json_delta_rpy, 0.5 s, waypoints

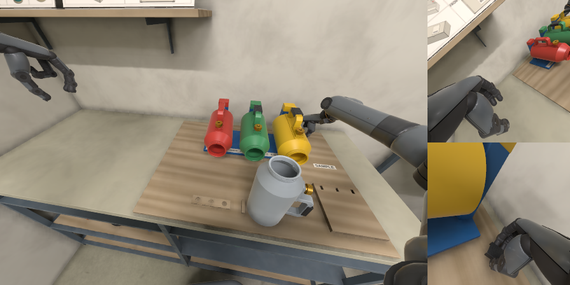R 681 -502 28, -1 1 -100, 96 29 0, 24, tips 17 25 123, 25 66 124, 6 66 124, -13 40 59. L 540 365 338, 0 0 -100, -91 42 0, 39, tips 17 -19 123, 26 -74 124, 6 -75 124, -13 -40 67. Base. Head -5 41. Camera 134 -7 486, 75 -6 -66, -9 -100 0

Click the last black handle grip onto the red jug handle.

{"right": {"position": {"x": -0.6, "y": 14.2, "z": 61.3}, "rotation": {"roll": -0.6, "pitch": 0.1, "yaw": 2.0}, "grip": 0.10, "thumb": {"thumb_x": 1.6, "thumb_y": 14.5, "thumb_z": -3.6}, "index": {"index_x": -1.0, "index_y": -7.5, "index_z": -1.9}, "middle": {"middle_x": 0.0, "middle_y": -7.4, "middle_z": -2.4}, "ring": {"ring_x": -0.1, "ring_y": 1.8, "ring_z": -1.7}}, "left": {"thumb": {"thumb_x": -0.1, "thumb_y": -0.1, "thumb_z": 0.0}, "index": {"index_x": -0.1, "index_y": 0.1, "index_z": 0.0}, "middle": {"middle_x": 0.0, "middle_y": 0.1, "middle_z": 0.0}, "ring": {"ring_x": -0.2, "ring_y": -0.1, "ring_z": -0.8}}, "head": {"pan": 0.1, "tilt": 0.0}}
